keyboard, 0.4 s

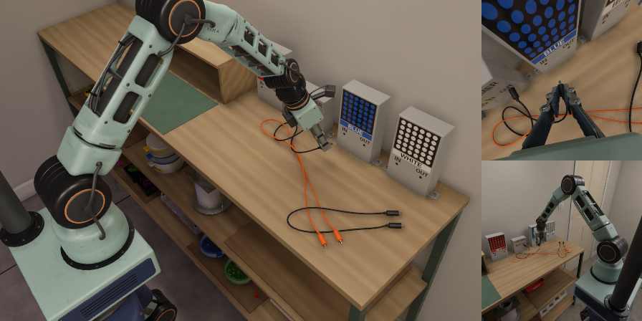R 163 801 901, 40 90 14, 32 0 -95, 13. Base. Camera 876, -6 69 73, 100 8 0

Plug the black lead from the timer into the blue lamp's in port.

> d23 r2 w11 q15 x13
